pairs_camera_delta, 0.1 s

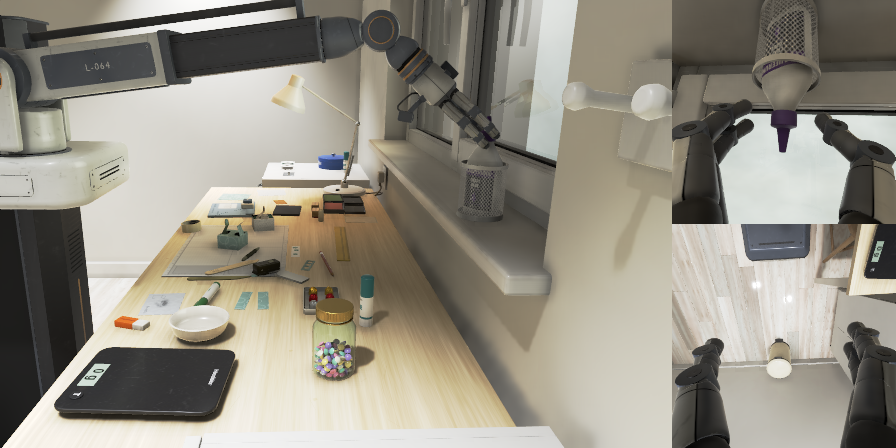R -677 -129 539, -2 96 26, 100 0 6, 126, tips 0 -75 146, 12 74 147, -12 74 147. L 253 -158 931, 73 67 13, 7 -26 96, 66, tips 0 42 145, 12 -41 147, -12 -41 146. Camera 1191, 2 -96 -27

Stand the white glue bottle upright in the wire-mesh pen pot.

R: position x=+0 y=+0 z=+0 rotation rx=+0.0 ry=+0.0 rz=-0.1 | L: position x=-18 y=-16 z=-3 grip=+1 thumb thumb_x=+0 thumb_y=+0 thumb_z=+0 index index_x=+0 index_y=+0 index_z=+0 middle middle_x=+0 middle_y=+0 middle_z=+0
